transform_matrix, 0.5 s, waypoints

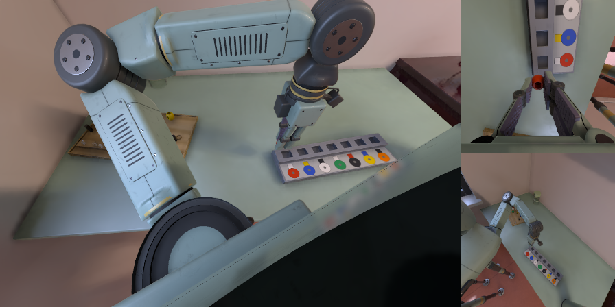R 384 -274 98, 0 0 -100, -94 33 0, 20. Base. Head -27 57. Camera 218 -32 428, 48 -24 -84, -45 -89 0
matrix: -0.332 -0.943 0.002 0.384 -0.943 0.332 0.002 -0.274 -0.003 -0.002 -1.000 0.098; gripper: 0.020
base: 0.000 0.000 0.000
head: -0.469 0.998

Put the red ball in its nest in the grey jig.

matrix: -0.278 -0.961 -0.003 0.368 -0.961 0.278 -0.005 -0.297 0.005 0.002 -1.000 0.092; gripper: 0.017
head: -0.465 1.000
